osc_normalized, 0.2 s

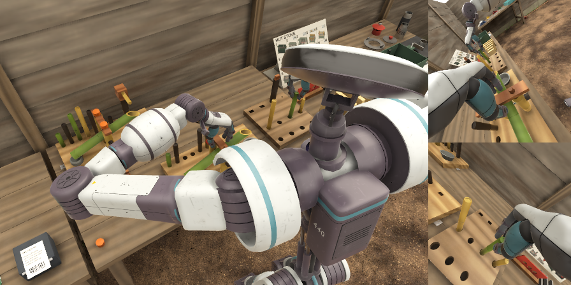R 635 -411 963, 0 -1 -100, 90 43 0, 13, tips 21 38 153, 30 71 155, 5 73 154. L 484 52 994, -1 0 -100, -18 98 0, 47, tips 22 -24 153, 30 -91 155, 6 -91 154. Base. Camera -297 423 1985, 60 -26 -76, -39 -92 1

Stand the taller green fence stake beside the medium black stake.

[0.000, 0.000, 0.000, 0.000, 0.000, 0.000, 1.00, -0.001, 0.038, -0.019, 0.002, -0.031, -0.010, 0.000, -0.010, -0.008, 0.000, 0.000, 0.000, 0.000, 0.000, 0.000, 0.22, 0.000, 0.000, 0.000, 0.000, 0.000, 0.000, 0.000, 0.000, 0.000, 0.000, 0.000, 0.000]
